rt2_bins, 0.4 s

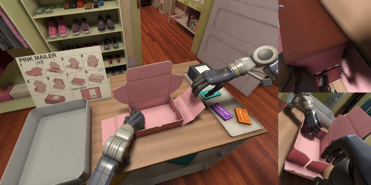R 481 -134 153, 3 32 -95, 9 94 32, 40, tips 15 20 124, 21 75 125, 4 74 125, -12 75 121, -27 77 109. L 512 182 37, 87 19 -46, -18 98 7, 0, tips 15 -36 106, 20 -50 108, 6 -46 63, -10 -43 56, -22 -42 51. Base. Camera 154 183 584, 68 -8 -73, -18 -98 -5

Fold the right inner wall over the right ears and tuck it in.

0 135 86 107 148 126 149 149 128 128 128 128 128 128 128 128 128 128 128 128 128 128 128 128 128 128 128 128 128 255 128 128 128 128 128 128 128 128 128 128 128 128 128 128 128 128 128 128
